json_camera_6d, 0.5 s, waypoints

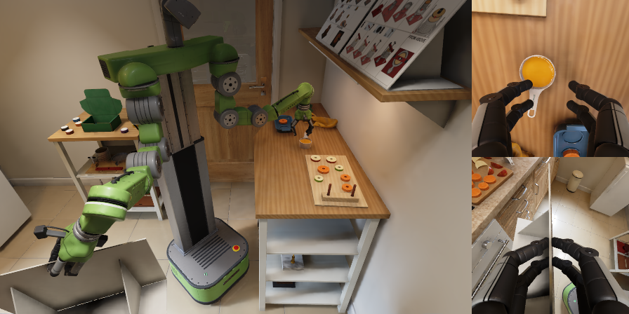R -429 264 618, -65 66 38, -29 -67 68, 0, tips 18 -6 146, 18 7 145, -18 8 146, -18 -5 146. L 388 -147 1495, 5 83 56, -99 -1 10, 56, tips 19 36 146, 18 -36 146, -18 -36 146, -18 36 146. Base. Camera 1662, -5 -83 -55
{"right": {"position": [-0.429, 0.264, 0.618], "rotation": [-0.703, -0.334, -0.627, -0.290, -0.671, 0.682], "gripper": 0.000, "thumb": [0.018, -0.006, 0.146], "index": [0.018, 0.007, 0.145], "middle": [-0.018, 0.008, 0.146], "ring": [-0.018, -0.005, 0.146]}, "left": {"position": [0.388, -0.147, 1.495], "rotation": [-0.088, 0.559, -0.825, -0.995, -0.006, 0.102], "gripper": 0.056, "thumb": [0.019, 0.036, 0.146], "index": [0.018, -0.036, 0.146], "middle": [-0.018, -0.036, 0.146], "ring": [-0.018, 0.036, 0.146]}, "base": [0.000, 0.000, 0.000]}

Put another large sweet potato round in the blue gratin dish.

{"right": {"position": [-0.429, 0.264, 0.618], "rotation": [-0.703, -0.334, -0.628, -0.289, -0.672, 0.681], "gripper": 0.000, "thumb": [0.019, 0.007, 0.139], "index": [0.017, -0.016, 0.131], "middle": [-0.019, -0.016, 0.131], "ring": [-0.019, 0.012, 0.137]}, "left": {"position": [0.412, -0.077, 1.390], "rotation": [-0.092, 0.552, -0.829, -0.994, -0.008, 0.105], "gripper": 0.056, "thumb": [0.019, 0.036, 0.146], "index": [0.018, -0.036, 0.146], "middle": [-0.018, -0.036, 0.146], "ring": [-0.018, 0.037, 0.146]}, "base": [0.000, 0.000, 0.000]}
